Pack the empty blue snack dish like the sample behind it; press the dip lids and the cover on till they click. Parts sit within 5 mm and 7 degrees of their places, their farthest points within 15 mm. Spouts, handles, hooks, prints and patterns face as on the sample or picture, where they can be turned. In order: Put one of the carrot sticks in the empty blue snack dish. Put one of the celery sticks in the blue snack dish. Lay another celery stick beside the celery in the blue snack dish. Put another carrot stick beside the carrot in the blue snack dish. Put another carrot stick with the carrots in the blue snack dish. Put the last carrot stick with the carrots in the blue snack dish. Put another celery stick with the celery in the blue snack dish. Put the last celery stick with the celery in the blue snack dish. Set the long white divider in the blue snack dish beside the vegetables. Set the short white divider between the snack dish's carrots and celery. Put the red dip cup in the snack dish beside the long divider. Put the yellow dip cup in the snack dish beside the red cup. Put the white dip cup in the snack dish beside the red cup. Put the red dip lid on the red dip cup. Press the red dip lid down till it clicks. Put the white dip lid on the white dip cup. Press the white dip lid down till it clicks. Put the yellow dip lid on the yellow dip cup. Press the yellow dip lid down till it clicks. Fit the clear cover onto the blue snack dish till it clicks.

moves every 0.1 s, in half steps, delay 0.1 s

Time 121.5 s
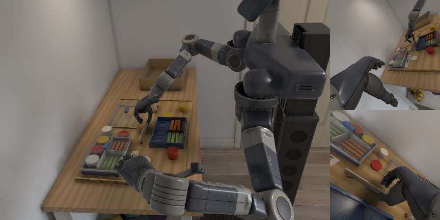C532 R467681519500600500401500515021t515529624i524564626m506565626r490540566l479539560e532610582 L477636376479591535548541422096t515512623i521394624m504394625r487393622l472396602e558642354

Rt500502500i500499500m500499500r501500500l501500500
hold
R504500503t500502500i500497500m500496500r500500501
R504512503t500504500i500495500
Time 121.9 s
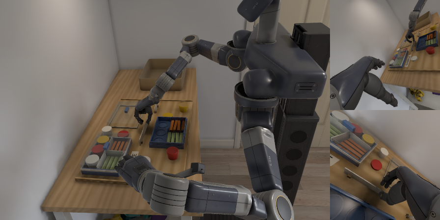C532 R467682519500600500401500515016t515531624i524562626m506562625r491540566l479539559e532610582 L477636376479591535548541422096t515512623i521394624m504394625r487393622l472396602e558642354

R504522503t500505500i500494500m500495500
R504522503501500502500t500504500i500495500m500495500
R504518503t500504500i500494500m500495500
R501510502t500504500i500494500m500495500
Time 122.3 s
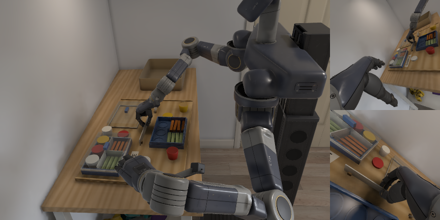C532 R467686519499600500401499515004t515536624i524556626m506556625r490540566l479539560e532613582 L477636376479591535548541422096t515512623i521394624m504394625r487393622l472396602e558642354

Rt500504500m500496500
R503500501t501507497i499496498m500497498
Rt503524489i497488494m499490493r500500498l500500498
Rt505538478i495481489m498483488r500500497l500500497
